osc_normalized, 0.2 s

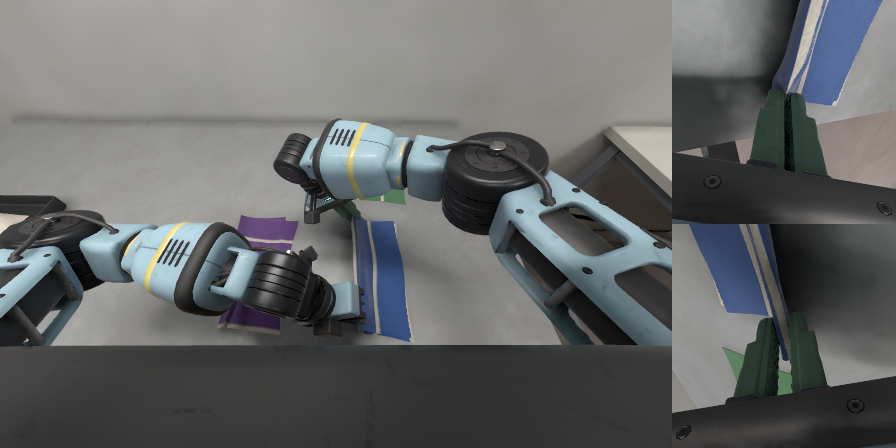R 534 -43 844, 0 -56 -83, 0 83 -56, 10. L 291 -40 843, 0 -55 -84, 0 -84 55, 3. Base. Head 0 55. Camera 183 0 1308, 57 0 -82, 0 -100 0

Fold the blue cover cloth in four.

[0.004, 0.073, -0.054, -0.018, 0.001, -0.001, 0.89, -0.005, 0.077, -0.055, -0.012, -0.008, -0.003, 0.91, 0.000, 0.000, 0.000, 0.000, 0.000]
